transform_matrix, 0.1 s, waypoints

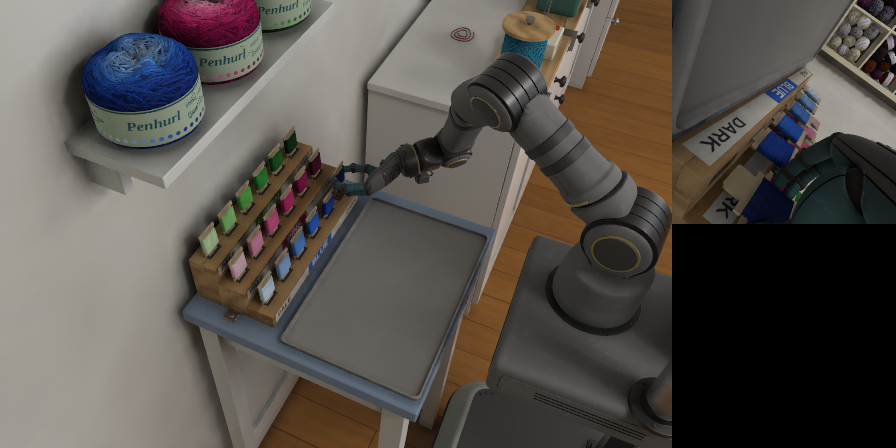R 547 -91 81, 98 1 -22, -1 100 1, 30, tips 13 17 105, 18 60 105, 4 61 105. Base. Camera 184 726 922, 28 -61 -74, -91 -42 0
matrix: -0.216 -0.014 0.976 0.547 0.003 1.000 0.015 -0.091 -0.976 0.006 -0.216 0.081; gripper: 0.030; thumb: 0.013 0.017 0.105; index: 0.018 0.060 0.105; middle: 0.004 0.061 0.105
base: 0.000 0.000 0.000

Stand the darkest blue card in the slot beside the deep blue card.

matrix: -0.208 -0.005 0.978 0.545 0.003 1.000 0.006 -0.091 -0.978 0.005 -0.207 0.075; gripper: 0.016; thumb: 0.013 0.028 0.102; index: 0.017 0.053 0.103; middle: 0.004 0.059 0.104
base: 0.000 -0.001 0.001
